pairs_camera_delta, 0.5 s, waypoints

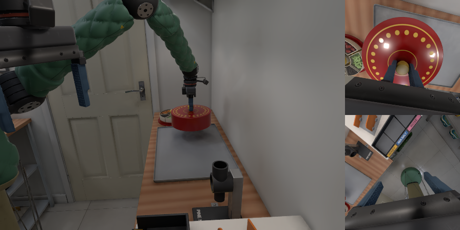R -192 -8 345, 5 93 35, -56 32 -76, 110. L 100 -41 1190, 5 93 35, -1 35 -94, 31. Base. Camera 1411, -5 -93 -35

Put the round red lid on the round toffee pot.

R: position x=+0 y=+0 z=+0 rotation rx=-0.1 ry=+0.0 rz=+0.1 | L: position x=-63 y=-64 z=+171 rotation rx=+0.2 ry=-0.3 rz=-0.4 grip=-9 | base forward=+0 left=+0 turn_left=+0.0
